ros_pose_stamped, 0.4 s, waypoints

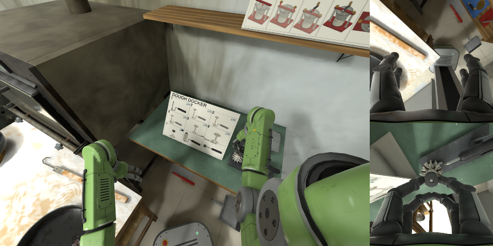R 394 -387 149, 1 0 -100, -91 -42 -1, 24, tips 18 -19 146, 18 20 146, -18 6 142, -18 -6 142. L 394 201 129, 0 0 -100, 0 -100 0, 126, tips 18 74 147, 18 -74 147, -18 -74 147, -18 74 147. Base. Camera 107 -19 806, 62 -15 -77, -24 -97 0
right_pose: {position: {x: 0.3944, y: -0.3875, z: 0.1490}, orientation: {x: -0.842, y: 0.540, z: -0.003, w: 0.002}}
right_gripper: {position: 0.0235}
right_thumb: {thumb_x: 0.0184, thumb_y: -0.0191, thumb_z: 0.1464}
right_index: {index_x: 0.0184, index_y: 0.0204, index_z: 0.1463}
right_middle: {middle_x: -0.0184, middle_y: 0.0058, middle_z: 0.1420}
right_ring: {ring_x: -0.0184, ring_y: -0.0057, ring_z: 0.1419}
left_pose: {position: {x: 0.3938, y: 0.2008, z: 0.1290}, orientation: {x: 1.000, y: 0.000, z: -0.001, w: 0.000}}
left_gripper: {position: 0.1261}
left_thumb: {thumb_x: 0.0184, thumb_y: 0.0740, thumb_z: 0.1466}
left_index: {index_x: 0.0184, index_y: -0.0741, index_z: 0.1465}
left_middle: {middle_x: -0.0184, middle_y: -0.0741, middle_z: 0.1465}
left_ring: {ring_x: -0.0184, ring_y: 0.0741, ring_z: 0.1465}
base: {forward: 0.0000, left: 0.0000, turn_left: 0.000}

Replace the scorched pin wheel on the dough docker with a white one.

right_pose: {position: {x: 0.3862, y: -0.3957, z: 0.1490}, orientation: {x: -0.975, y: 0.221, z: -0.002, w: 0.003}}
right_gripper: {position: 0.0087}
right_thumb: {thumb_x: 0.0184, thumb_y: -0.0028, thumb_z: 0.1402}
right_index: {index_x: 0.0194, index_y: -0.0016, index_z: 0.1383}
right_middle: {middle_x: -0.0184, middle_y: -0.0012, middle_z: 0.1390}
right_ring: {ring_x: -0.0184, ring_y: 0.0013, ring_z: 0.1389}
left_pose: {position: {x: 0.3942, y: 0.2003, z: 0.1283}, orientation: {x: 1.000, y: 0.000, z: 0.000, w: 0.000}}
